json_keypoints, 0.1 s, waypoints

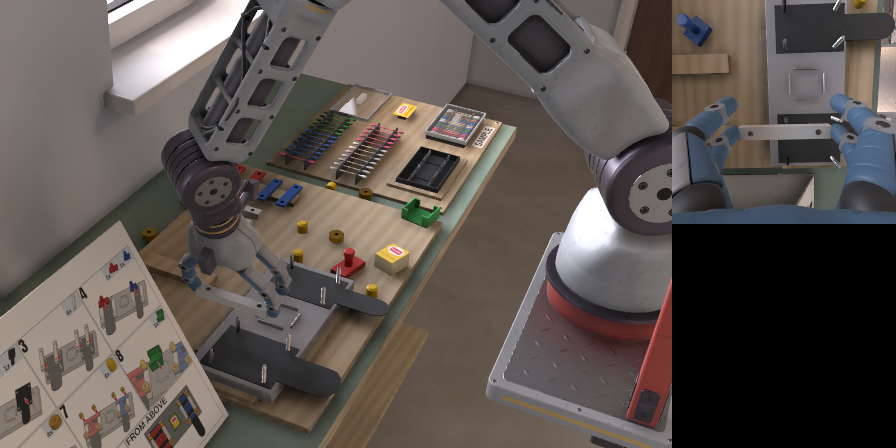R 731 119 109, 0 -37 -93, -100 0 0, 97, tips 18 -57 147, 18 57 147, -18 61 146, -18 -60 146. Camera 245 1003 899, 30 -77 -56, -91 -40 6
{"arm": {"points": [731.1, 162.5, 221.1, 789.4, 118.6, 109.2, 672.1, 118.7, 109.6], "thumb": [18.4, -56.6, 146.9], "index": [18.4, 56.7, 146.7], "middle": [-18.4, 60.5, 146.2], "ring": [-18.4, -60.1, 146.2]}}

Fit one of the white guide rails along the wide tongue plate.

{"arm": {"points": [700.2, 203.9, 214.5, 759.7, 159.6, 103.4, 642.3, 160.3, 102.3], "thumb": [18.4, -56.7, 146.8], "index": [18.4, 57.0, 146.7], "middle": [-18.4, 39.9, 147.7], "ring": [-18.4, -38.7, 147.2]}}
